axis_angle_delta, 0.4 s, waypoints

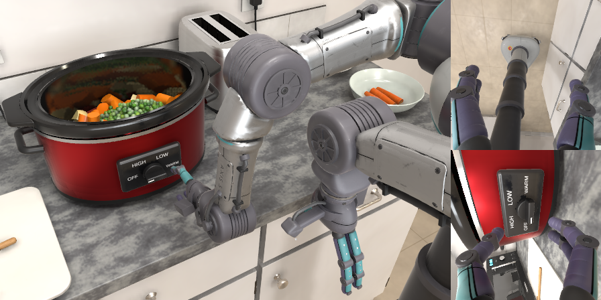R 322 -350 125, 5 -94 -35, -10 34 -94, 43, tips 0 -28 96, 8 27 97, -8 27 97. L 273 -40 250, 0 0 -100, 0 -100 0, 83, tips 0 50 96, 8 -49 97, -8 -49 97. Camera 530 174 658, -39 -67 -63, -87 49 1

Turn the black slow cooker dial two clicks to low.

right position: 1.7 -0.2 -0.4; rotation: -0.95 -0.24 -0.21 21.3; gripper: 4.3; index: 0.0 0.0 0.0; middle: 0.0 0.0 0.0
left position: 0.0 0.0 0.0
